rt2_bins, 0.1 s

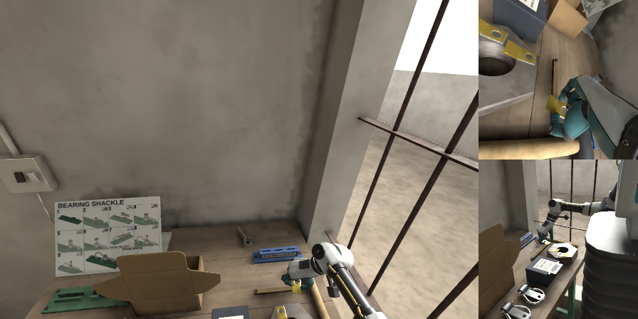R 421 -346 29, 0 -1 -100, 54 84 -1, 15, tips 17 25 107, 18 67 108, 6 44 64, -10 42 57, -22 41 52. Base. Camera 79 -30 789, 85 -24 -47, -27 -96 0

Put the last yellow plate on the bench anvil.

0 119 133 138 130 127 135 254 128 128 128 128 128 128 128 128 128 128 128 128 128 128 128 128 128 128
